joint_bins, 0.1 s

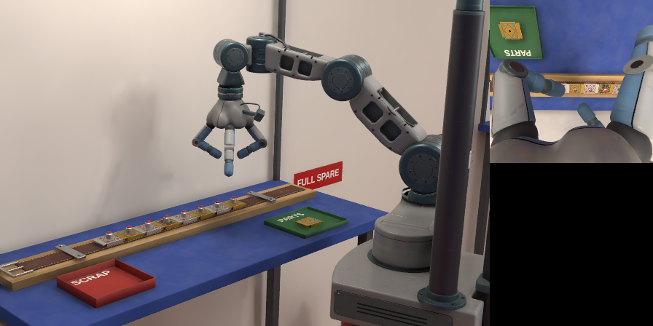R joints 86 -90 41 49 -43 90 18, 532 -90 174, 0 0 -100, 88 47 -1, 35, tips 0 -26 128, 124 0 138, 0 28 128, -124 0 138. Torso joints 555. Base. Camera -378 1567 703, 45 -85 -27, -88 -47 2

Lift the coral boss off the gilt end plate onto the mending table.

132 133 141 115 124 128 124 43 128 129 128 128 128 128 128 127 128 128 128 128 128 128 128 128
